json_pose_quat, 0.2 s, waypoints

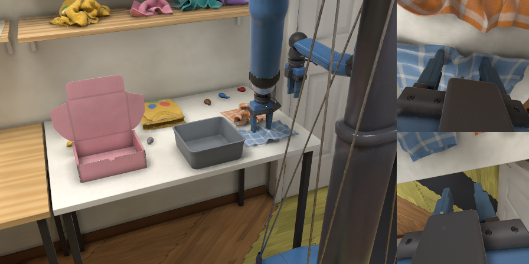R 477 -171 913, 0 -1 -100, 100 -1 0, 38. L 452 -3 794, 0 0 -100, 0 -100 0, 62. Base. Camera -831 763 1584, 82 -31 -48, -37 -93 -3
{"right": {"position": [0.477, -0.171, 0.913], "rotation": [0.003, 0.710, 0.705, -0.002], "gripper": 0.038}, "left": {"position": [0.452, -0.003, 0.794], "rotation": [0.001, 1.000, 0.001, 0.001], "gripper": 0.062}, "base": [0.000, 0.000, 0.000]}

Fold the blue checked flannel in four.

{"right": {"position": [0.478, -0.171, 0.912]}, "left": {"position": [0.451, -0.002, 0.791], "gripper": 0.060}}
